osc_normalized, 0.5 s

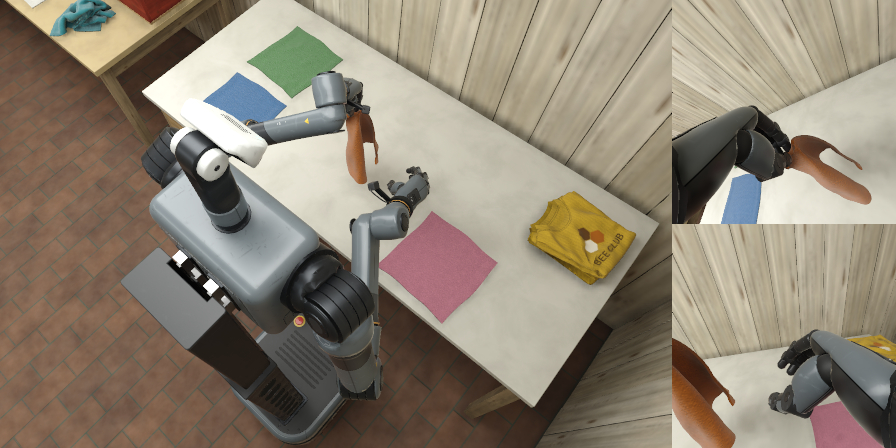R 504 -47 1088, 36 62 -70, 91 -40 12, 38, tips 17 20 123, 26 74 125, 6 74 124, -15 74 121. L 540 160 1168, -1 0 -100, -93 -37 1, 0, tips 17 -44 121, 25 -60 125, 6 -61 125, -13 -53 121. Base. Camera -95 -410 2230, 30 32 -90, 66 -75 -4

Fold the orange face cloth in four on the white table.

[0.051, 0.214, -0.112, 0.247, -0.043, -0.185, 0.17, -0.001, -0.006, 0.000, 0.003, 0.011, 0.000, 0.000, 0.000, 0.000, -0.001, 0.008, 0.000, 0.085, 0.077, -0.004, -0.009, -0.007, 0.182, 1.00, 0.000, 0.000, 0.000, 0.000, 0.000, 0.000, 0.000, 0.000, 0.000, 0.000, 0.000, 0.000, 0.000, 0.000, 0.000]
